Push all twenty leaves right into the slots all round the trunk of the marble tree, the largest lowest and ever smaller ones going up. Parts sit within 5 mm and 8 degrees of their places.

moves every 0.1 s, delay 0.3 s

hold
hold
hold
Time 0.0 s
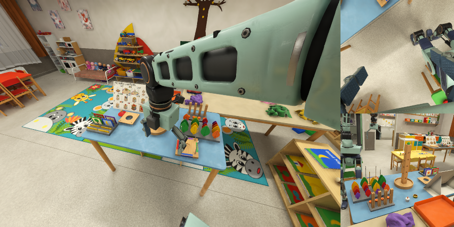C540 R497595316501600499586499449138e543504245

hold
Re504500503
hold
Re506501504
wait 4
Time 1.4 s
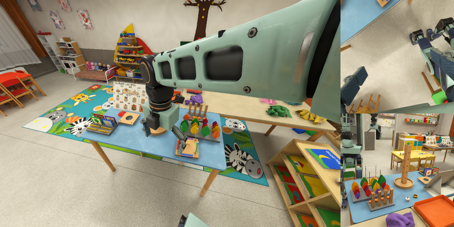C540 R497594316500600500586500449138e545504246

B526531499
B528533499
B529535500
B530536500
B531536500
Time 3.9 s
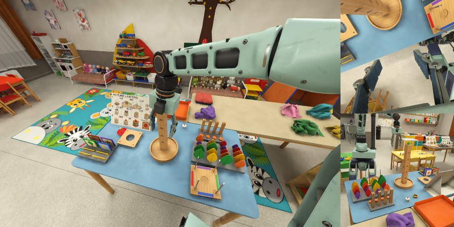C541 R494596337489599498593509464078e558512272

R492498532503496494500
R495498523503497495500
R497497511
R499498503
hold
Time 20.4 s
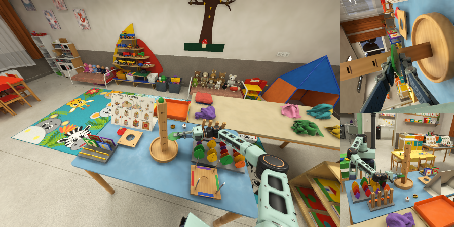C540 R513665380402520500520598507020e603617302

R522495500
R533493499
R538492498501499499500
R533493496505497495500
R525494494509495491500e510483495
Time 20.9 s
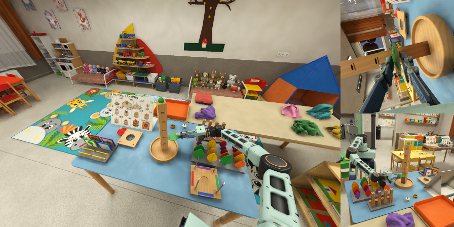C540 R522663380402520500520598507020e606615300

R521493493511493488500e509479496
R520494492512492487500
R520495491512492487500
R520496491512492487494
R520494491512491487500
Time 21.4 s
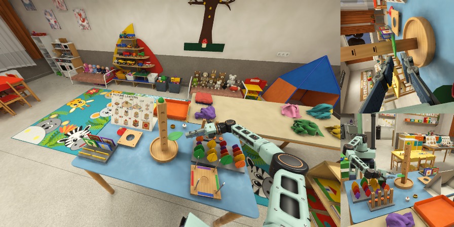C540 R537660377407536496534590525020e611605297

R520494490512491487500
R520495489511491487500
R521494489512491487500
R520494489512490488500
R520495488511490488500
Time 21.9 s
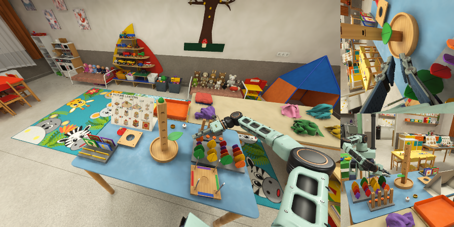C540 R548657372419559493548572551014e616590293

R520497487510490488500e507480485
R521498485511490488500
R521500484511490488500
R520501483510489488500
R520503483510488488500
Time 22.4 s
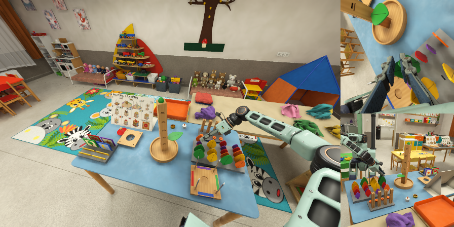C540 R558655366434575494550549571014e619580287

R520504482510488489500
R520505481510488489500
R520506481509488489500
R519509481509488489500e505488480
R518511482509488489500e505490479
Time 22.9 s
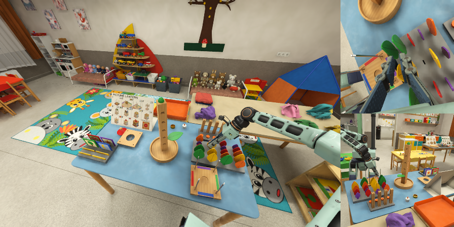C540 R570656356453588499540522589014e623568277

R515509485507491492500
R511507489504493494500
R505504494502496497500
hold
hold
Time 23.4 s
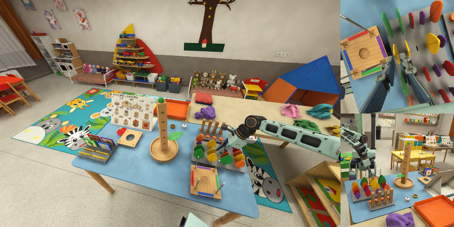C540 R579660348468595506524501597014e626562266

R500500501
R499502501
R497509501
R494518501
R491528502
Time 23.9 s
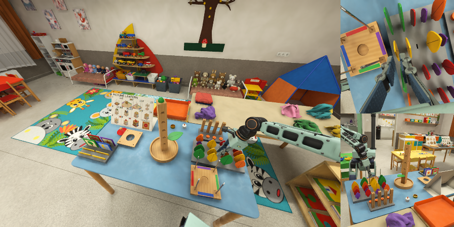C540 R580661347470595507521500598014e626561264

R490532503500501500500
R491528502
R494520501e500511509
R497509500e501506503
Re500502501
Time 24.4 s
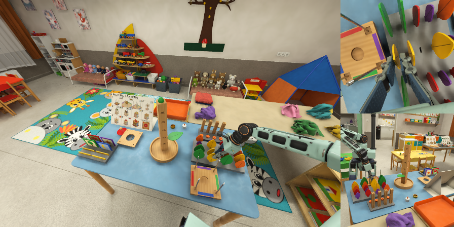C540 R575675348470595506522501598014e625567271

R500500500
R500500500500500500486
R500500500
hold
hold
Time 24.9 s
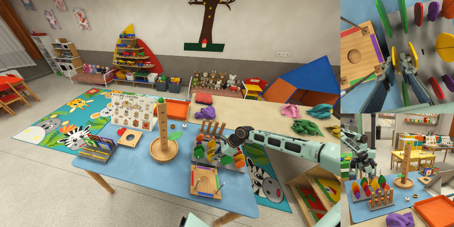C540 R574678348470595506522500598011e625569272

hold
hold
R500498500
R500491500
R500483501
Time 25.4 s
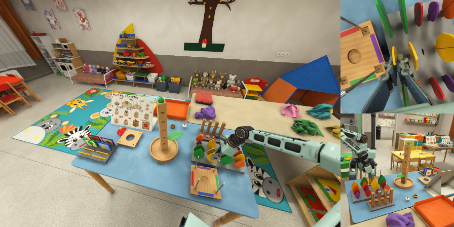C540 R574678348470595506522500598003e625569272

R498474503498502502500
R497468506495505505500
R495467510492508507500e498500505
R494467513490510510500
R493469514489511511500
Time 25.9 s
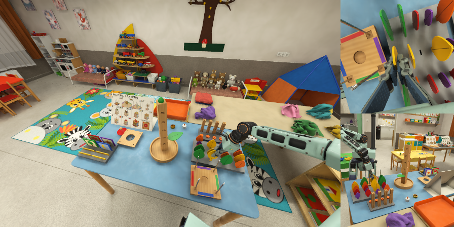C540 R574667349467594505526504597003e624564271

R492470514489511511500
R491472514490511511500
R491474514490511511500
R490477513490510511500
R487480513489510511500
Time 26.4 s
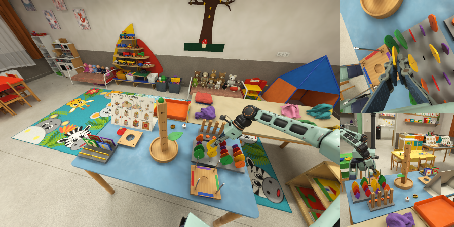C540 R570650356450587495541528586003e622566276

R484486513489510511500
R481491514489510512500
R479496513490509512500e496520514
R478498514490509511500e496522513
R477500514490509511500
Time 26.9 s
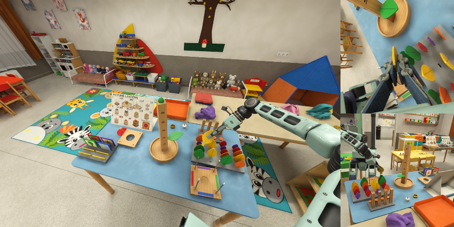C540 R562641364432573490548554569003e619572285

R477502514489510512500
R476503514489510512500
R476503515490509511500
R476503515490509511500
R475503515489509512500
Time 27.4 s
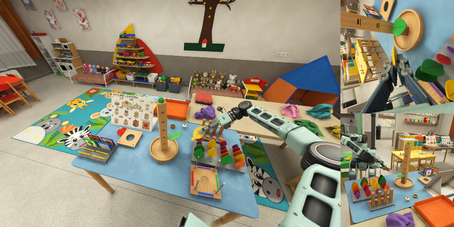C540 R549641371417554490544576547003e616583293

R477504516489509511500
R476504516489509511500
R477504516489509511500
R479504515490509511500
R483503512492507509500
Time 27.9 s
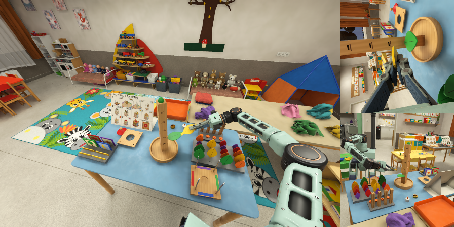C540 R536642379406534495533592523003e611595299

R488502509494505506500
R494501505
R499500501
R500499500500500500500
hold
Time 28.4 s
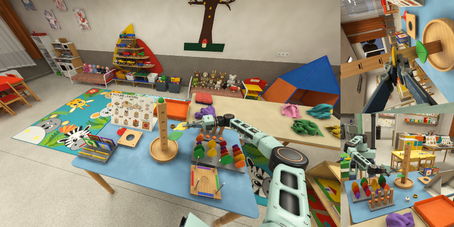C540 R528644385402521502521597507003e608602301

R499500499
R493501497e502504497
R486502495
R481503494500500501500
R480504493
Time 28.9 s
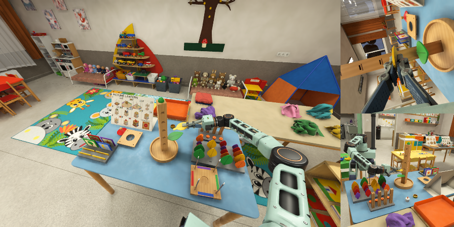C540 R526644385402521502521597506003e608603301

R483504494
R488503496
R491502497
R492502498
R492502498
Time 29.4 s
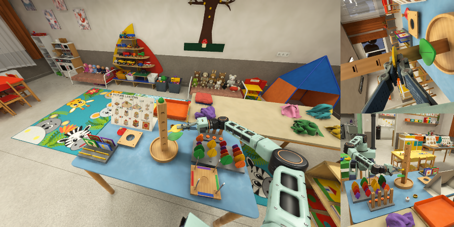C540 R518646382402520502520598507003e609604300

R492502498
R494501498
R495501498
hold
hold
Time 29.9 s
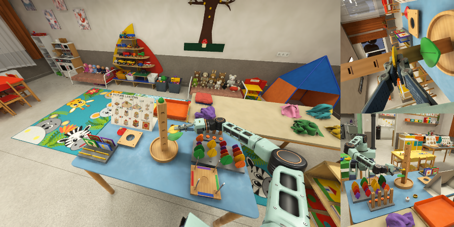C540 R513647380402520502521598507003e608605300

R499500500500499500514
hold
hold
hold
R502499500
